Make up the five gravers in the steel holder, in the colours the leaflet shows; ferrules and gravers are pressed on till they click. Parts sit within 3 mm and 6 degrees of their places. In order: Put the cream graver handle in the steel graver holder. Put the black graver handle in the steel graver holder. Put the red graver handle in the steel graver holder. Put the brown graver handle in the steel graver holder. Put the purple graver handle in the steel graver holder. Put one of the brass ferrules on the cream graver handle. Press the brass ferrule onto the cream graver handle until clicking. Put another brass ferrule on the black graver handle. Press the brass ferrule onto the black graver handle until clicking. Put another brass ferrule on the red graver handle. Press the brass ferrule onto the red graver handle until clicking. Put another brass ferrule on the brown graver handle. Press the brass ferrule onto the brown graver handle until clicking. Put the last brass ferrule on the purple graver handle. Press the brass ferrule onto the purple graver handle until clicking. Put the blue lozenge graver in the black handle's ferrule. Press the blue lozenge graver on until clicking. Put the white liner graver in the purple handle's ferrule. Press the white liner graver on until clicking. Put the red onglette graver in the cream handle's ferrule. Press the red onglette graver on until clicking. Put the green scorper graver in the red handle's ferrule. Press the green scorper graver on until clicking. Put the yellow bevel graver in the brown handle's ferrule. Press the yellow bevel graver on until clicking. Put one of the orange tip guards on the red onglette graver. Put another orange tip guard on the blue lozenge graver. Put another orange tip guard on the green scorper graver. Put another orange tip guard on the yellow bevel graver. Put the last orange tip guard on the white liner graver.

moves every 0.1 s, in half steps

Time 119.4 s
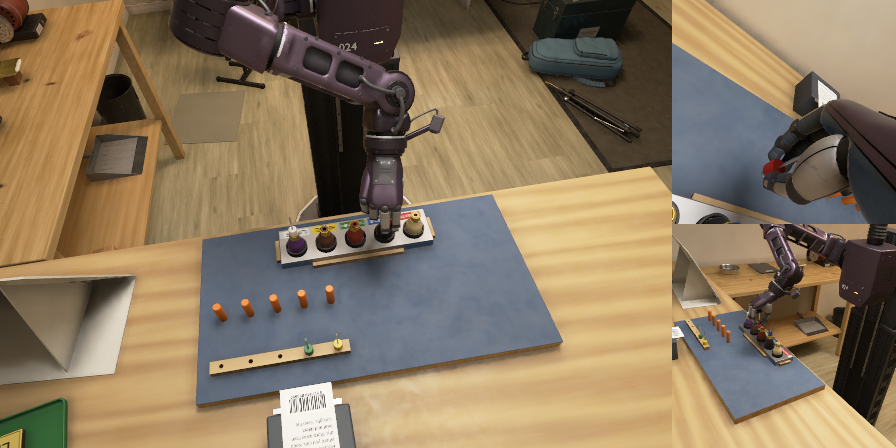C554 R517641357500600497490497401008t513529605i520551605m506549605r492535548l482534543e456567387

R572504572e586472507
R558510559
R540516540
R524518525
R510512510
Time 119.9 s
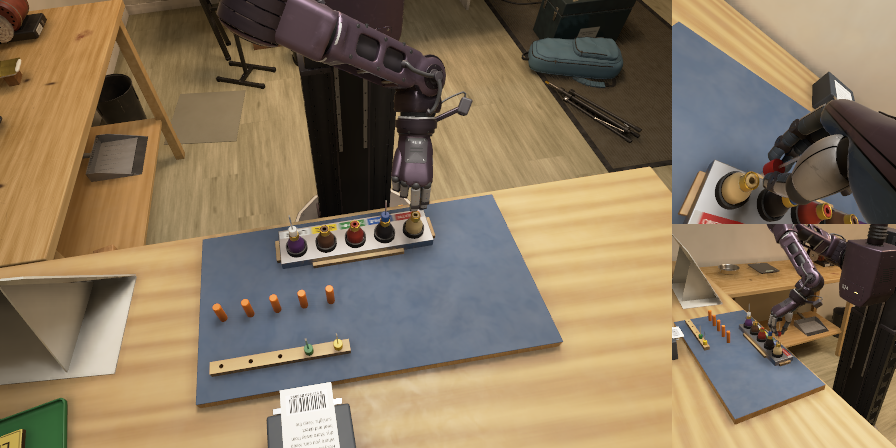C554 R528644369500600497489497401008t513529605i520551605m506549605r492535548l482534543e473565388

R503504505
hold
hold
R502508502
R500516502
R500520500
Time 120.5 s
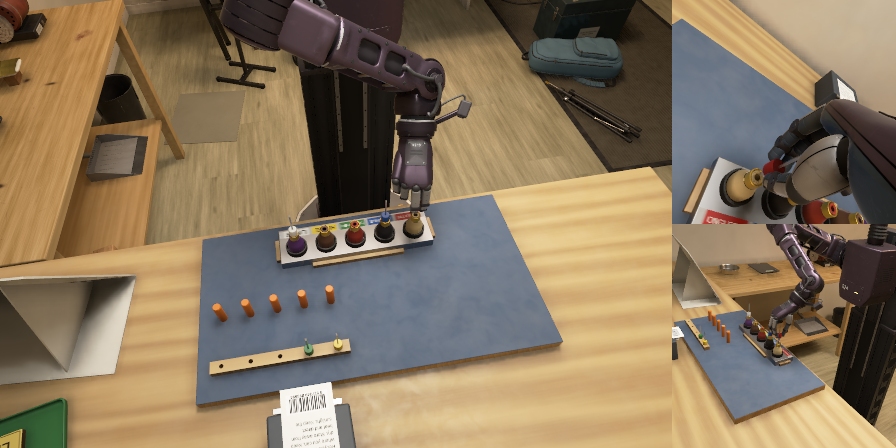C554 R528646369500600497490497401008t513529605i520551605m506549605r492535548l482534543e473567387

R500516500
R502514502
R502510502
hold
hold
